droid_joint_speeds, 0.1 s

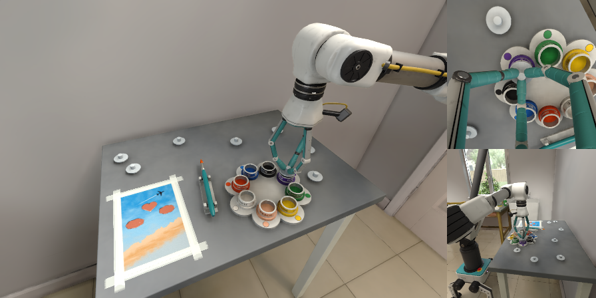R joints 141 48 -85 125 117 -100 -31, 561 -149 53, 0 0 -100, -35 94 0, 8, tips 0 -11 198, 9 6 198, -8 5 198. Torso joints 72. Base. Camera 244 174 441, 72 -31 -62, -39 -92 1

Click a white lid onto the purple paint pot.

[-0.05, 0.03, -0.02, 0.06, -0.06, 0.04, 0.01, 1.00, 0.000, 0.000, 0.000, 0.000, 0.000, 0.000, 0.000, 0.000, 0.000, 0.000, 0.000, 0.000, 0.00]
